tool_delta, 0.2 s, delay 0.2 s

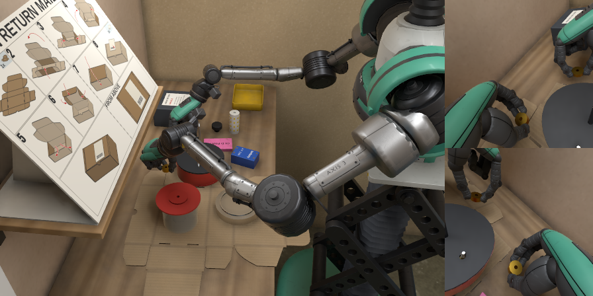R -115 805 1047, 6 98 -20, -96 0 -29, 17, tips 15 28 124, 24 60 126, 6 59 125, -10 43 56, -22 42 51. L -155 774 886, 12 98 18, 83 0 -56, 17, tips 15 -31 124, 24 -61 125, 6 -64 125, -10 -43 56, -22 -42 50. Base. Camera 839, 0 62 78, 100 0 0

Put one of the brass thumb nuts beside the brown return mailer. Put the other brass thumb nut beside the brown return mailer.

R492502520499499500485t501512497i499493497m500495498r500500500l500500500 L485495544501499500485t501488496i499505498m500506498r500500500l500500500 B500500500
